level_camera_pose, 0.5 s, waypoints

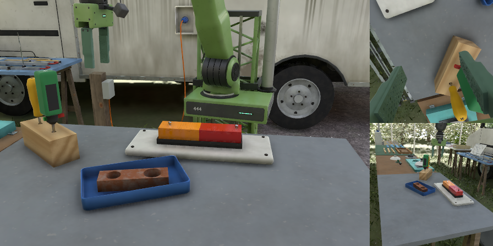R -220 147 820, -4 100 -2, -21 -3 -98, 72. Base. Camera 383, 0 35 94, 100 1 0
R445537455496600498479497402072 B500500500

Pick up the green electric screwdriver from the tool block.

R412531447500600500429500430072
